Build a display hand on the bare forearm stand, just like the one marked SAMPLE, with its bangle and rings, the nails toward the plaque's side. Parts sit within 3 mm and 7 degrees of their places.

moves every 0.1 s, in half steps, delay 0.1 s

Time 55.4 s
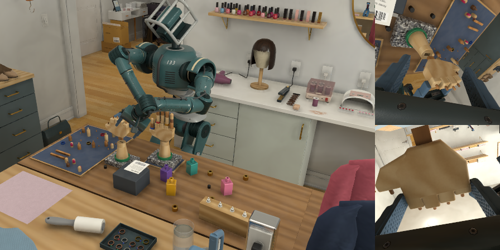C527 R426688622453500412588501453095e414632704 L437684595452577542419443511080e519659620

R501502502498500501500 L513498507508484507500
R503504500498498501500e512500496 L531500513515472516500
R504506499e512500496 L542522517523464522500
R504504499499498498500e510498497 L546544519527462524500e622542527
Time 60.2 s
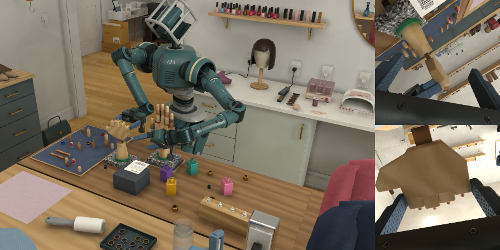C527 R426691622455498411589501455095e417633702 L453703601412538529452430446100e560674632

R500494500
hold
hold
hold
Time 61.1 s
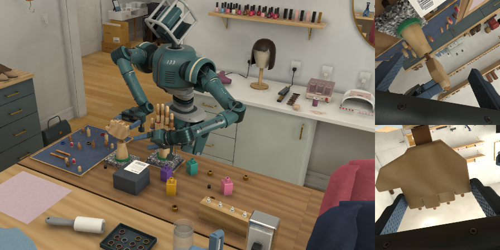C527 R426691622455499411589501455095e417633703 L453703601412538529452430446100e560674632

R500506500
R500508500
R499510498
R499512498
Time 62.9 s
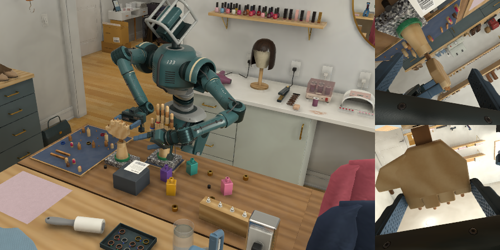C527 R426691622455498411589501455095e417632703 L453703601412538529452430446100e560674632

R500506500
R500506500
R500508500
R500510500
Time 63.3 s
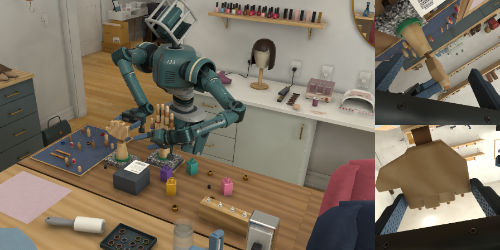C527 R427691622455497411589501455095e418634702 L453702601412538529452430446100e560674632

hold
hold
R499504498
R499500498
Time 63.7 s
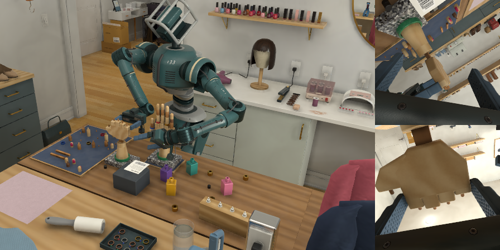C527 R427691622455497411589501455095e418634702 L453702601412538529452430446100e560674632

R499492498
R500488500
hold
hold
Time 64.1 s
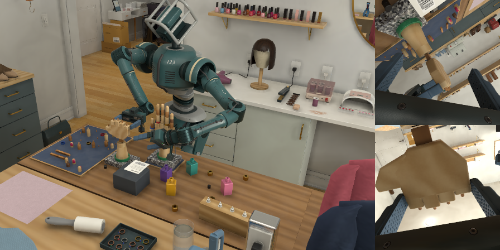C527 R427690622455498411589501455095e417632703 L453703601412538529452430446100e560674632

hold
R500500503
R500502503
R498504501
R498506501
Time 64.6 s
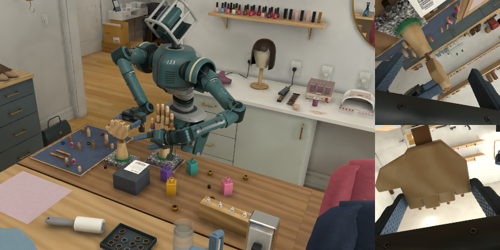C527 R426691622455498411589501455095e417633703 L453703601412538529452430446100e560674632

R501506502
R500508500
R500510500
R500512500
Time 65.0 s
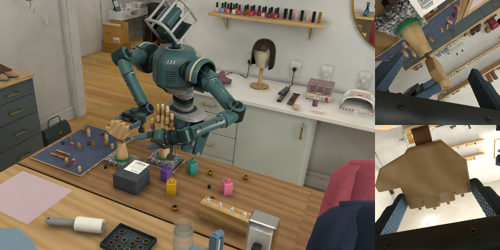C527 R426691622455497411589501455095e417633702 L453702601412538529452430446100e560674632

hold
hold
R499506498
R499502498
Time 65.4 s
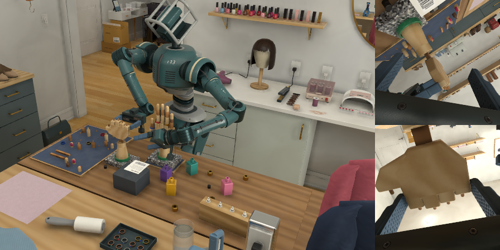C527 R426691623455496411589501455095e418634702 L453702601412538529452430446100e560674632

R500498500e504490502
R500494500
hold
hold
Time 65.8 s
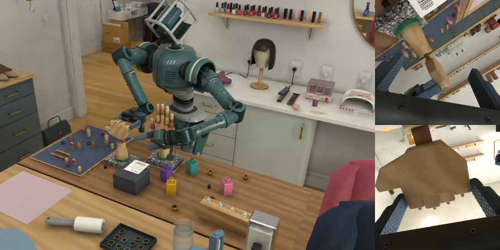C527 R426691622455498411589501455095e418632703 L453703601412538529452430446100e560674632

hold
R499500498
R497502497
R499504498
R500506500
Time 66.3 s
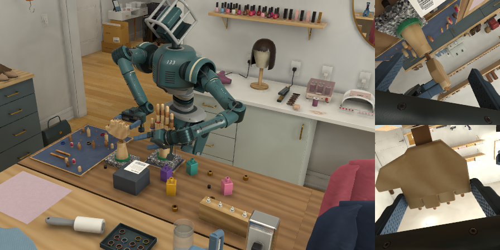C527 R426691622455498411589501455095e418632703 L453703601412538529452430446100e560674632

R500506500
R500508500
hold
R499512498
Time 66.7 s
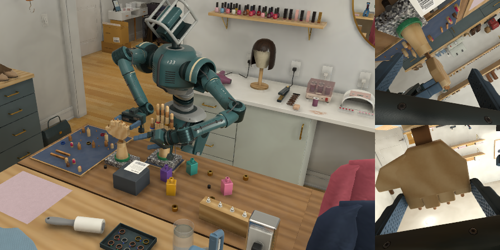C527 R426691622455497411589501455095e418633702 L453702601412538529452430446100e560674632

hold
hold
hold
R499506498
R499502498
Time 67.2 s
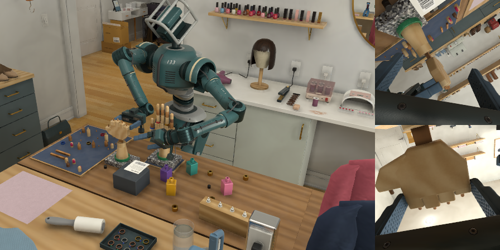C527 R426691622455497411589501455095e418633702 L453703601412538529452430446100e560674632

R500498500
R500494500
hold
hold
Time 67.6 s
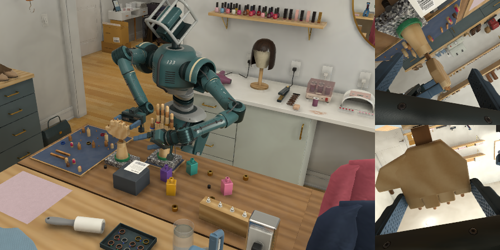C527 R426690622455498411589501455095e418632703 L453703601412538529452430446100e560674632

hold
R500500500498496501500e508492501
R501502502498494501500e513490500
R501504502500496500500e510492500
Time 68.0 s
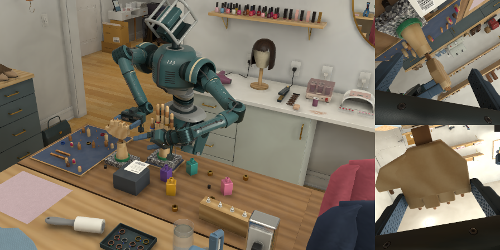C527 R426691622457497410590501457095e419631703 L453703601412538529452430446100e560674632

R501506502
R498506501
R498506501
R498508501
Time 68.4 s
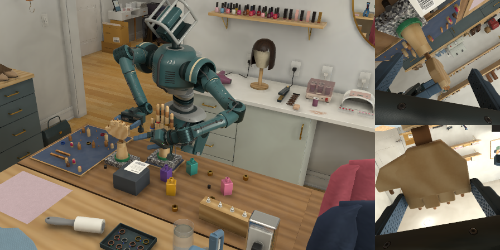C527 R426691622458497409591500458095e420631702 L453702601412538529452430446100e560674632

R500510500
hold
hold
R499506498
R499502498
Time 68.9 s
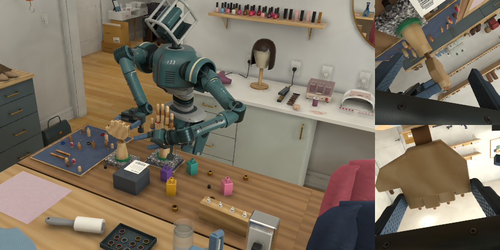C527 R426691622458496409591501458095e420631702 L453702601412538529452430446100e560674632

R499498498
R500494500
hold
hold
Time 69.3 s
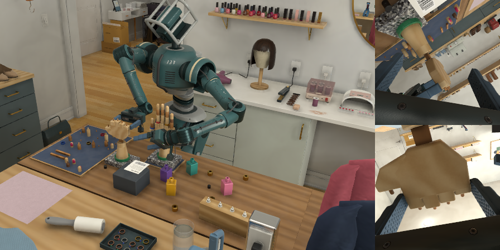C527 R426691622458498409591501458095e420630703 L453703601412538529452430446100e560674632

hold
R499500498498506501500
R499502498498512501500e501518494
R502504499500510500500e493522495
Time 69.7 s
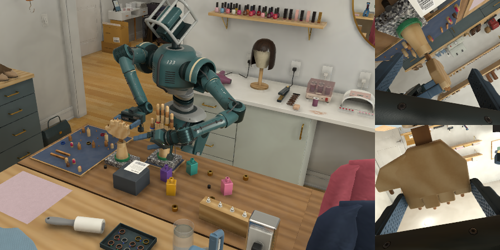C527 R426691622455497411589501455095e420632702 L453703601412538529452430446100e560674632

R500504500e486518498
R498504501e484516500
R498506501e492512499
R500508500e494508499
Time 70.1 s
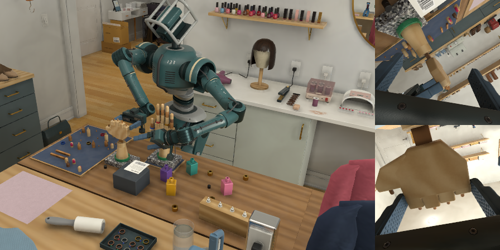C527 R426691622452497412588500452095e417635702 L453702601412538529452430446100e560674632

R500510500e499508498
Re502504499
hold
hold
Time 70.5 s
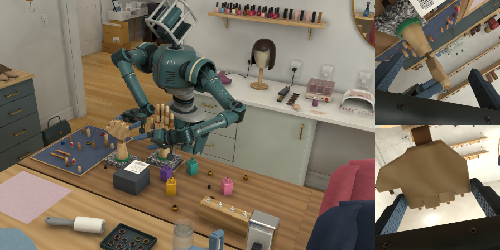C527 R426691622452496412588501452095e417635702 L453702601412538529452430446100e560674632

R499506498
R499500498
R498496501
R498494501
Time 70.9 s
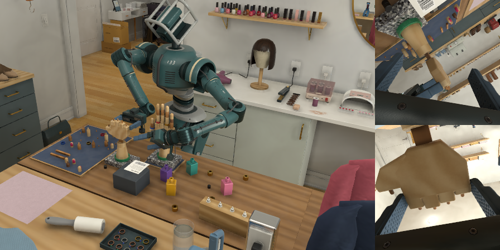C527 R426691622452498412588501452095e417634702 L453703601412538529452430446100e560674632

R500494500
hold
hold
R503500497498496501500
R506500498500494500500e506492501
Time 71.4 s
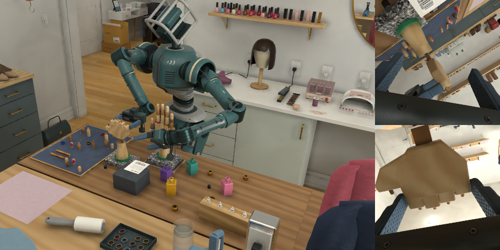C527 R426690622452498412588501452095e417634702 L453703601412538529452430446100e560674632

R503502500500496500500e506492501
R500504500e504498499
R500506500e506502498
R500506500
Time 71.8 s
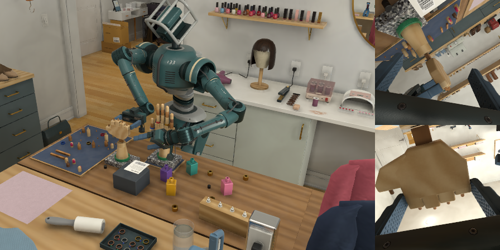C527 R427691622455497411589501455095e418633702 L453702601412538529452430446100e560674632

R500506500
R500510500
hold
hold
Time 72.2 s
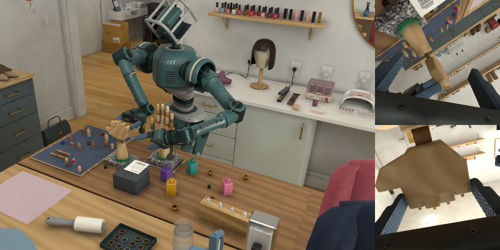C527 R427691622455496411589500455095e419634702 L453702601412538529452430446100e560674632

R500504497
R500500497
R502498499
R503496500
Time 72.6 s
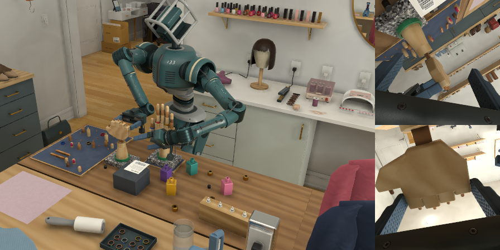C527 R427691622455497411589501455095e419633702 L453703601412538529452430446100e560674632

hold
hold
hold
R497498500
hold
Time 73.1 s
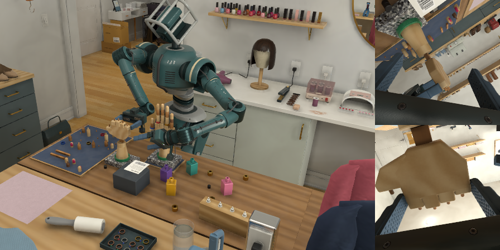C527 R427691622455497411589501455095e419633702 L453703601412538529452430446100e560674632

R498502501
R500504500
R500504500
R500504500
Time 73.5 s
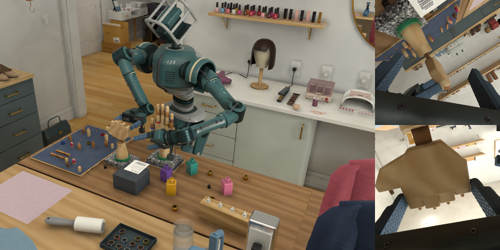C527 R427691622455497411589501455095e419633702 L453703601412538529452430446100e560674632

R500506500
R500510500
hold
hold
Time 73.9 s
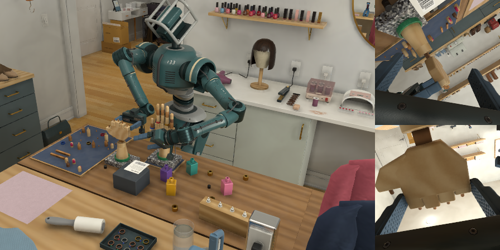C527 R427692622455497411589501455095e419634702 L453702601412538529452430446100e560674632

hold
hold
hold
R500504500
R500510500
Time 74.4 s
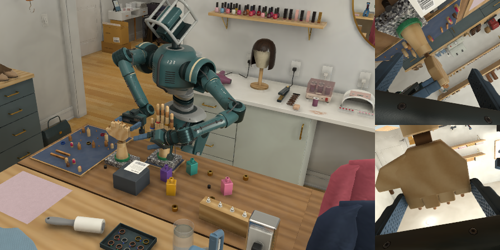C527 R427693622455497411589501455095e419634702 L453703601412538529452430446100e560674632

R500512500
R500510500502500499500
R498508501
R498506501
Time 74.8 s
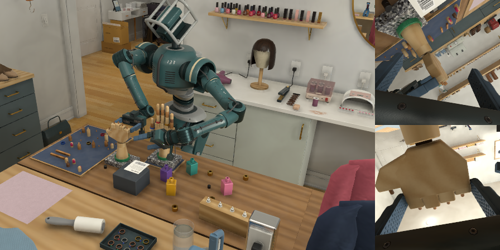C527 R427695622455498411589501455095e419636701 L453703601412538529452430446100e560674632

hold
hold
R500502500503500500513
hold
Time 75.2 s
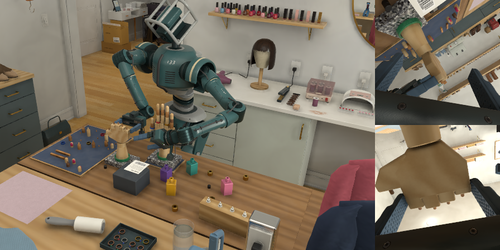C527 R426696622455498411589500455096e419636701 L453703601412538529452430446100e560674632

hold
hold
R507502515499500498500 L499492498
R517504537499502496500 L499476496
